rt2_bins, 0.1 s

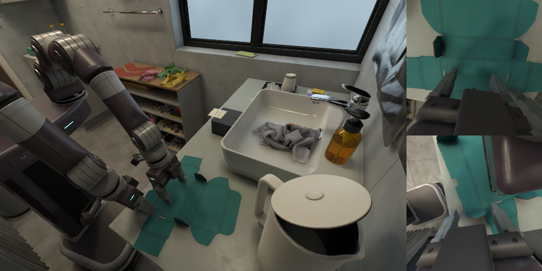R 502 -72 31, 17 23 -96, 98 -17 13, 77. L 576 11 26, 20 -2 -98, -15 -99 -1, 78. Base. Camera 816 -294 559, -28 71 -64, 95 31 -7

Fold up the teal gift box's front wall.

0 130 127 129 128 128 134 45 129 129 125 129 128 132 44 128 128 128
